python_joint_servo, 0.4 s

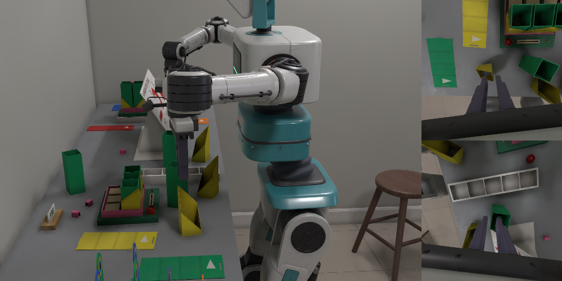R joints 107 71 -109 133 -88 84 -11, 329 -279 169, 0 0 -100, 95 -33 0, 20. L joints 100 43 -102 134 -88 82 98, 308 143 166, 0 0 -100, 15 -99 0, 20. Torso joints 387. Base. Camera 294 1431 719, -5 -94 -34, -100 6 -2
right.servo_j([1.862, 1.247, -1.905, 2.316, -1.542, 1.462, -0.185])
right.gripper.move(0.020)
left.servo_j([1.744, 0.753, -1.777, 2.331, -1.536, 1.424, 1.712])
left.gripper.move(0.020)
torso.move(0.387)
base.move(0.000, 0.000, 0.000)

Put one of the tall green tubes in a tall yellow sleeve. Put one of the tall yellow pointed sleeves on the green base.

right.servo_j([1.826, 1.236, -1.922, 2.314, -1.584, 1.436, -0.176])
left.servo_j([1.717, 0.750, -1.798, 2.329, -1.577, 1.409, 1.717])
